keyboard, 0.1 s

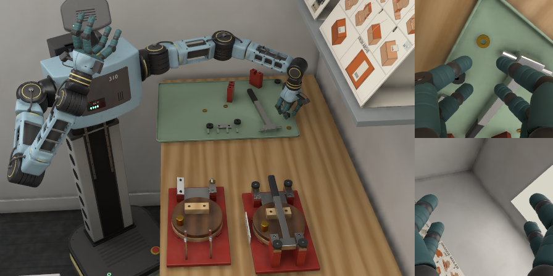R -292 602 1238, 36 -75 55, -42 -66 -63, 99, tips 19 -58 131, 19 58 131, -19 58 131, -19 -58 131. L 325 1206 1673, -7 99 8, -80 -1 -60, 25, tips 18 21 131, 19 -20 131, -19 -21 131, -19 21 131. Base. Camera 1282, 0 63 78, 100 0 0

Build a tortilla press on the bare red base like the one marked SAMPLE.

L> f7
